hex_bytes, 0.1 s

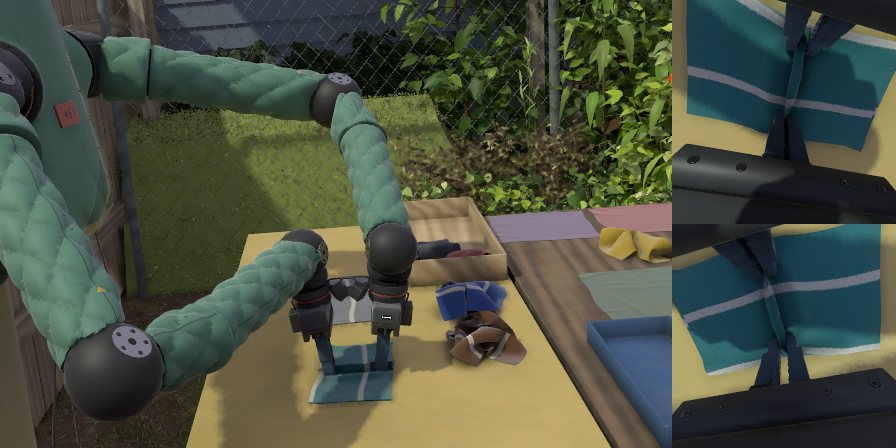R -64 663 1461, 14 99 0, -4 0 -100, 10. L 28 663 1459, -14 99 1, 4 0 100, 3. Base. Camera 679, -2 27 96, 100 8 0

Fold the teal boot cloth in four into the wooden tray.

8088017C8800800800F228077FA7C8800800800FFF800800800
